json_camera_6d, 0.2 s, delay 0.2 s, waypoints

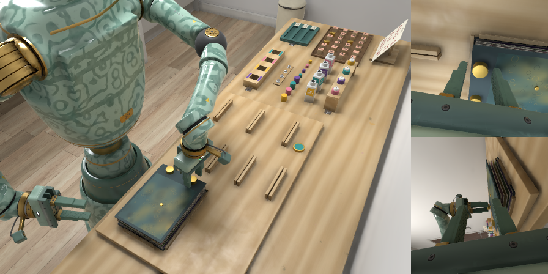R -310 186 861, 100 8 -5, -3 76 65, 40. L -34 113 952, -5 67 74, -61 57 -55, 39. Base. Camera 813, -3 -73 -69
{"right": {"position": [-0.310, 0.186, 0.861], "rotation": [-0.093, 0.646, -0.758, -0.031, 0.759, 0.650], "gripper": 0.040}, "left": {"position": [-0.034, 0.113, 0.952], "rotation": [0.790, 0.479, -0.383, -0.612, 0.567, -0.552], "gripper": 0.039}, "base": [0.000, 0.000, 0.000]}

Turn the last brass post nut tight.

{"right": {"position": [-0.310, 0.186, 0.862], "rotation": [-0.094, 0.644, -0.759, -0.029, 0.760, 0.649], "gripper": 0.040}, "left": {"position": [-0.035, 0.115, 0.955], "rotation": [0.997, -0.062, 0.044, 0.075, 0.692, -0.718], "gripper": 0.019}, "base": [0.000, 0.000, 0.000]}
